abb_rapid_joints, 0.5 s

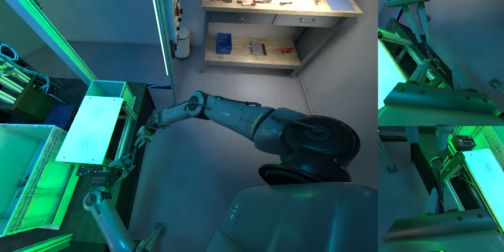R joints 60 16 -126 40 10 30 -145, 606 -86 43, 27 71 -65, 85 14 51, 16. L joints 23 -3 -7 60 -49 -54 116, 560 21 74, 21 -48 -85, -83 38 -42, 59. Torso joints 544. Base. Camera 194 -49 895, 24 -34 -91, -82 -57 0
T_ROB_R: MoveAbsJ [59.6,16.3,-126.2,39.5,10.2,29.8,-145.5], vmax, fine, tool0;
T_ROB_R: g_MoveTo 16.2;
T_ROB_L: MoveAbsJ [22.6,-3.3,-7.1,59.5,-48.8,-54.0,115.7], vmax, fine, tool0;
T_ROB_L: g_MoveTo 59.0;
Set_torso [544.4];
Set_base [0.0,0.0,0.0];

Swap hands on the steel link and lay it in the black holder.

T_ROB_R: MoveAbsJ [61.1,14.4,-129.6,36.8,9.8,36.4,-148.7], vmax, fine, tool0;
T_ROB_R: g_MoveTo 0.0;
T_ROB_L: MoveAbsJ [24.4,-4.4,-3.4,56.4,-54.3,-53.7,116.2], vmax, fine, tool0;
Set_base [0.0,0.1,0.0];
